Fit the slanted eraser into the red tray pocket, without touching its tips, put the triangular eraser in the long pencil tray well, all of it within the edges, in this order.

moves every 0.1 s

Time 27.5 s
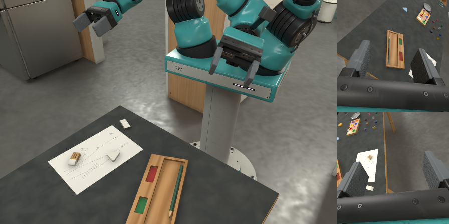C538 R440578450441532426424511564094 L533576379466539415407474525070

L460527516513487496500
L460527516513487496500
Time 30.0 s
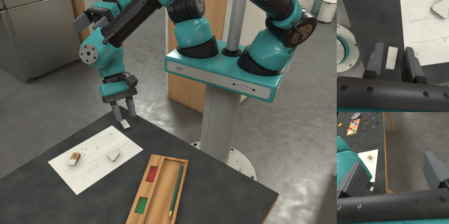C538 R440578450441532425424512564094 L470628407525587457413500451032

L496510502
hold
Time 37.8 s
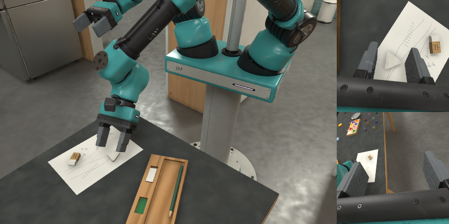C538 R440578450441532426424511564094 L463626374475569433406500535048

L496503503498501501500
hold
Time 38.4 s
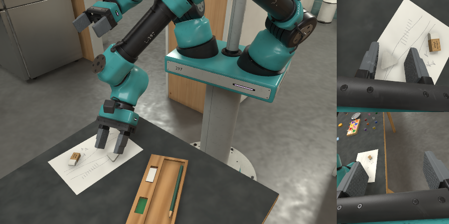C538 R440578450441532425424512564094 L461630375473567431407500536045

L499511499
L500507499
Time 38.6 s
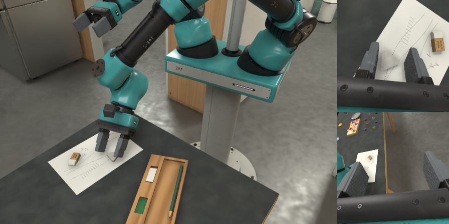C538 R440578450441532425424512564094 L461632374473567431407500536045

hold
hold
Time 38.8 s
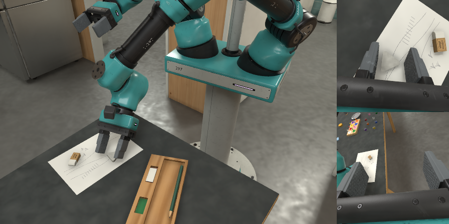C538 R440578450441532425424512564094 L461633374473567431407500536045

L500500500500501500497
hold
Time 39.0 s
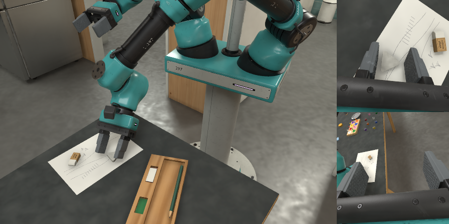C538 R440578450441532425424512564094 L461633374473567431407500537044

L500500500500500500497
L499500500500500500497
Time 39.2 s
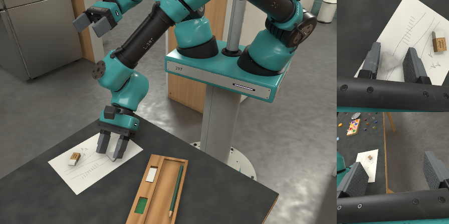C538 R440578450441532425424512564094 L461633374472567431407500537041

L499500500500500500497
L500500500500500500497
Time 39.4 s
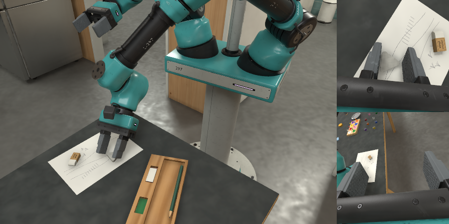C538 R440578450441532425424512564094 L461633374472567431407500537038

L500500501500500500497
L500500500500500500497
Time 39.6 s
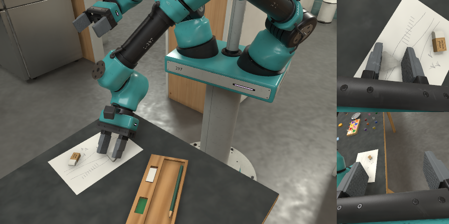C538 R440578450441532425424512564094 L461633374472567431407500537035

L500500500500500500497
L500500500500500500497
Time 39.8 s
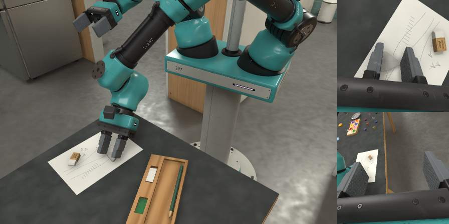C538 R440578450441532425424512564094 L461633374472567431407500537032

L500500500500500500497
hold
hold
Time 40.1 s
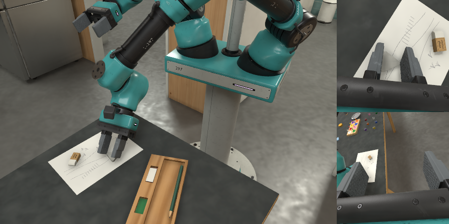C538 R440578450441532425424512564094 L461633374472567431407500537031

hold
L500489500
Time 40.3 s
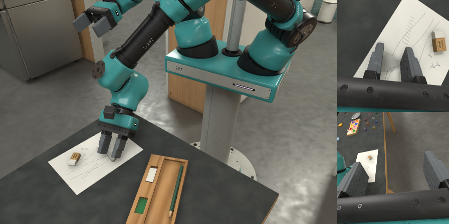C538 R440578450441532425424512564094 L461633374473567431407500537031

L500480500501502500500
L501482499501508500500
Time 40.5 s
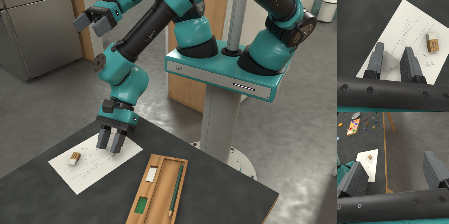C538 R440578450441532425424512564094 L461627374470568432408499540031

L503490497501514499500
L506493494502517499500
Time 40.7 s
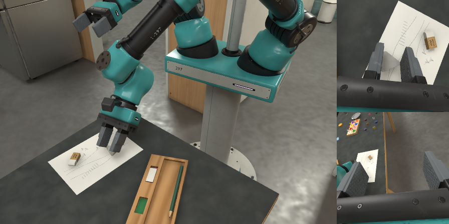C538 R440578450441532425424512564094 L462626374465568435412500547031

L510494491502518500500
L516495487502519500500
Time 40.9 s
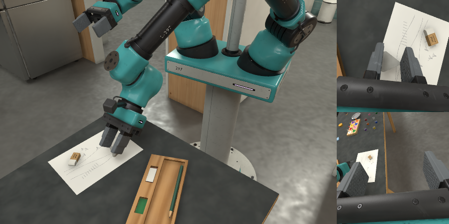C538 R440578450441532425424512564094 L464625372457569441419500559031

L521495484502519500500
L526496480502519500500
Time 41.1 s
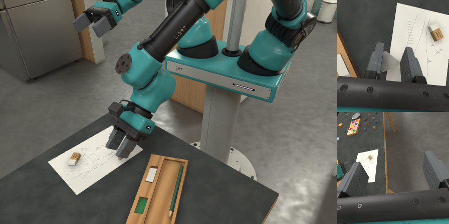C538 R440578450441532425424512564094 L468624368450570449428499570031

L528498477501519501500
L531500475501519501500
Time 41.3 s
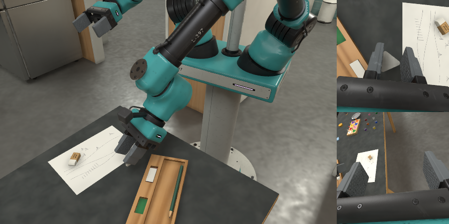C538 R440578450441532425424512564094 L476623362441570459442498581031

L532502475501519501500
L531502475500518501500
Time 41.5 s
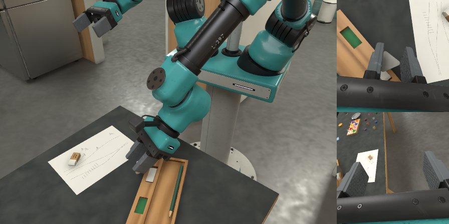C538 R440578450441532425424512564094 L483624356436570469454498589031

L529504477499518502500
L524505481499518502500
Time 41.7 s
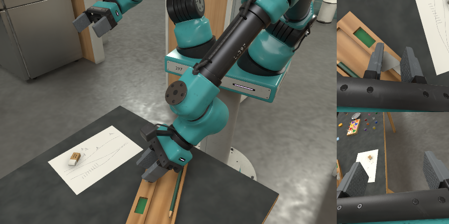C538 R440578450441532425424512564094 L489625352431569477467498594031

L520507484499518501500
L514506490498515501500
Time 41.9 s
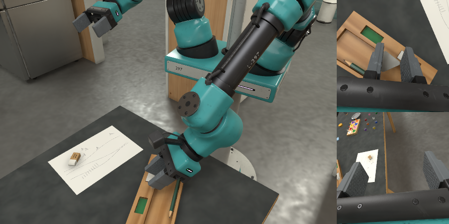C538 R440578450441532425424512564094 L493626349428568486479499598031

L510506494499512501500
L504503497
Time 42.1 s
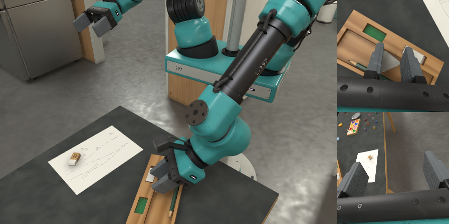C538 R440578450441532425424512564094 L494627348427567491487500599031

L501501499500502500500
hold
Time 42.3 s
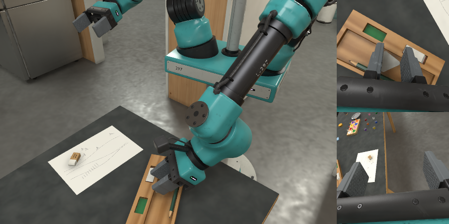C538 R440578450441532425424512564094 L494627347427567491488500599031

hold
L500504499
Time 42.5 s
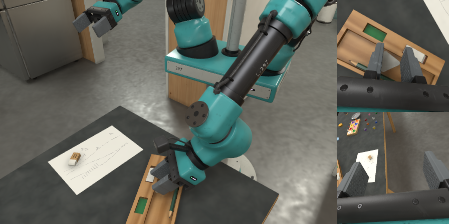C538 R440578450441532425424512564094 L494627347427567491488500599031

L501508498
L501509498
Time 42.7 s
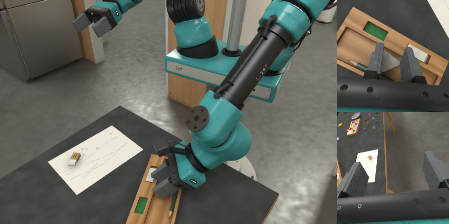C538 R440578450441532425424512564094 L495629347427568491488500599031

L500507499
hold
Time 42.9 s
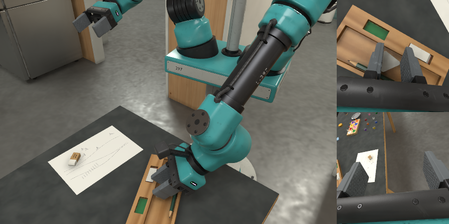C538 R440578450441532425424512564094 L495631347427567491488500599031

L500501501
hold
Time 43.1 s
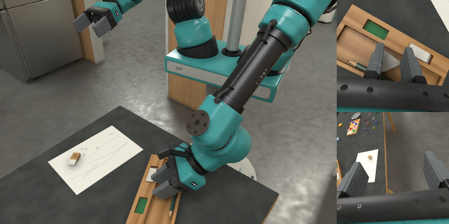C538 R440578450441532425424512564094 L495631347427567491488500599031

hold
L500500500500500500507
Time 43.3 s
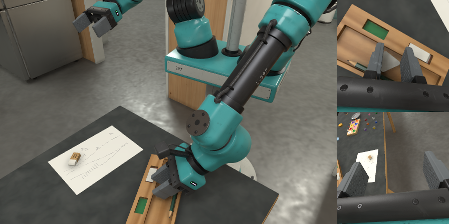C538 R440578450441532425424512564094 L495631347427567491488500599032

hold
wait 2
L500499500
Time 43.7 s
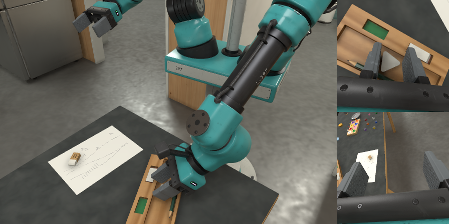C538 R440578450441532425424512564094 L495631347427567491488500599038

L500490500
L501479502
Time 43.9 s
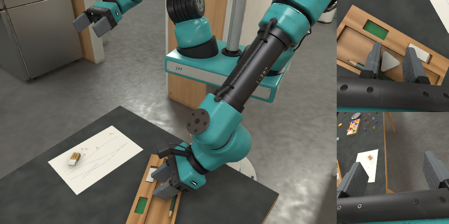C538 R440578450441532425424512564094 L495629347427567491488500599038

L505472507
L510469512
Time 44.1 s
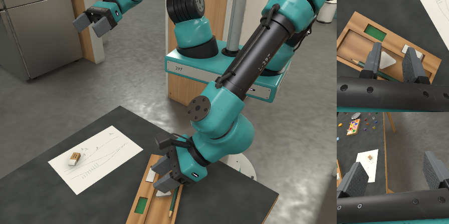C538 R440578450441532425424512564094 L496623348427567491488500599038

L514468517
L515468520
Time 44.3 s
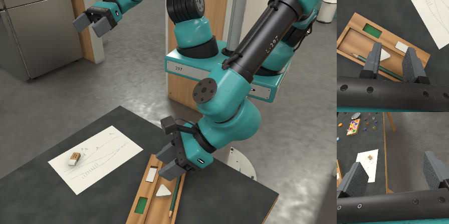C538 R440578450441532425424512564094 L499616352427567491487500599038

L513472518
L510480512
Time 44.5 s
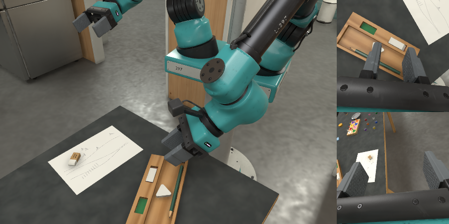C538 R440578450441532425424512564094 L502609356427567491487500599038

L506490506
hold
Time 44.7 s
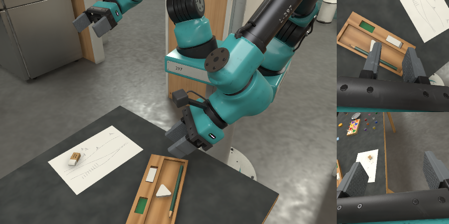C538 R440578450441532425424512564094 L503607358427567491487500599038

hold
hold
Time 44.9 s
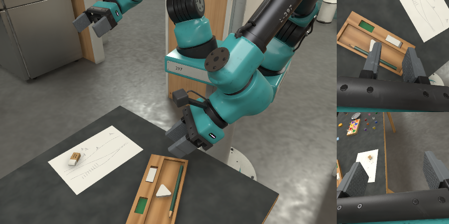C538 R440578450441532425424512564094 L503607358427567491488500599038

hold
hold
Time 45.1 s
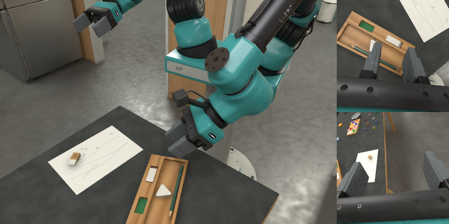C538 R440578450441532425424512564094 L503607358427567491488500599038

hold
hold
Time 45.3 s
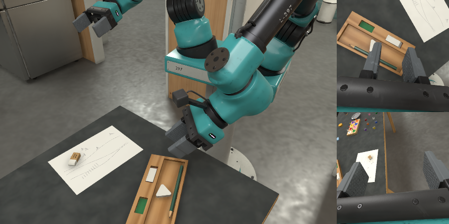C538 R440578450441532425424512564094 L503607358427567491488500599038

hold
hold
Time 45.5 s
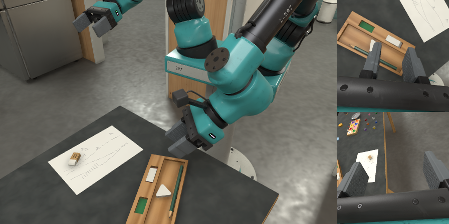C538 R440578450441532425424512564094 L503607358427567491488500599038

done
